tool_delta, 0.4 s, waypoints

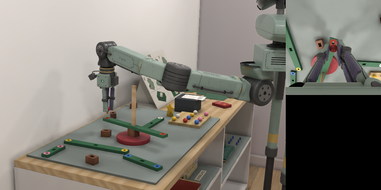R -145 464 1686, 0 100 0, 40 0 92, 19. Base. Camera 585, 0 24 97, 100 -2 0

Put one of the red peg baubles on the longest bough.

R500500512500500500491 B500500500
